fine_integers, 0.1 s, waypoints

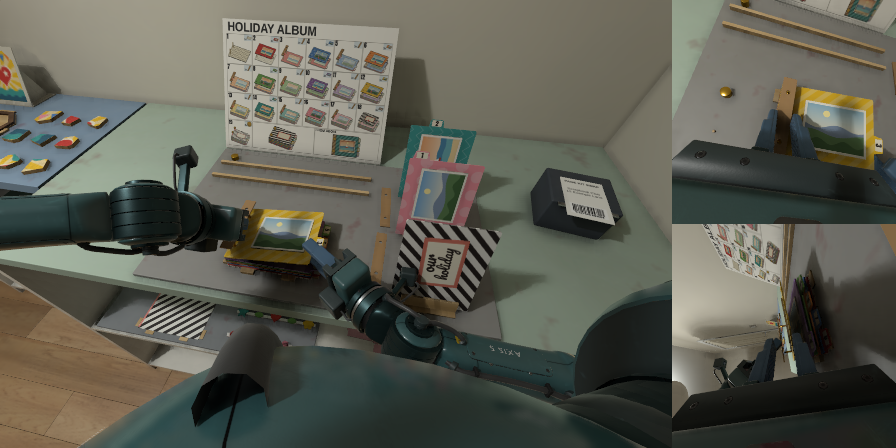R 395 -54 68, 90 42 -15, -8 -17 -98, 24. L 488 70 77, 58 -27 -77, -42 -91 0, 20. Base. Head -14 49. Camera 105 -19 470, 64 -16 -75, -25 -97 0
39469,-5388,6826,-15799,8793,-9196,2444,48804,6997,7653,27610,-6023,9977,1976,0,0,0,-2483,8487

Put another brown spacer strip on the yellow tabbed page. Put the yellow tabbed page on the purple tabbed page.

37596,-6667,6824,-15734,8749,-9238,2441,48803,6997,6954,27521,-6170,9941,0,-6,12,-2,-2459,8465
